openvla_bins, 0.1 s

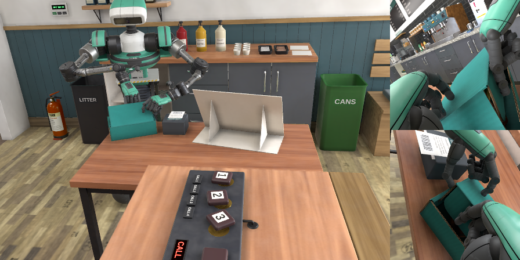R -335 -138 1980, 2 85 53, 61 41 -68, 67, tips 15 -12 123, 18 96 126, 6 44 74, -9 40 66, -21 39 60. L -245 -91 1898, -50 82 28, 69 19 70, 39, tips 16 -10 118, 16 -84 119, 6 -44 74, -10 -40 67, -22 -39 59. Base. Camera 814, -5 -90 -43

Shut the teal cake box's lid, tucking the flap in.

127 130 128 119 128 125 191 128 128 128 127 128 128 128 128 128 128 128 128 128 128 128 128 128 128 128 128 128 63 128 128 128 128 127 128 128 128 128 128 128 128 128 128 128 128 128 128
